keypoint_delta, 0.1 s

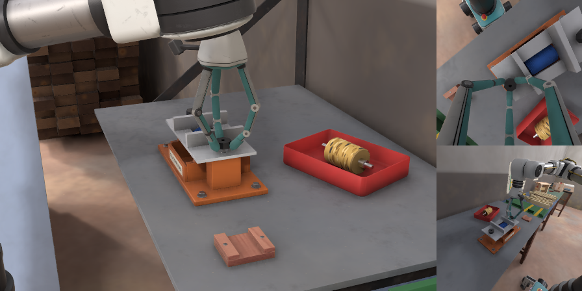R 2 403 987, 0 100 0, 72 0 69, 23, tips 0 -17 198, 17 10 199, -14 9 199. Camera 1297, -1 38 92, 100 2 0

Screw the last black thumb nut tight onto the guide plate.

R499501501503500525497500470t501512496i477489492m521491492
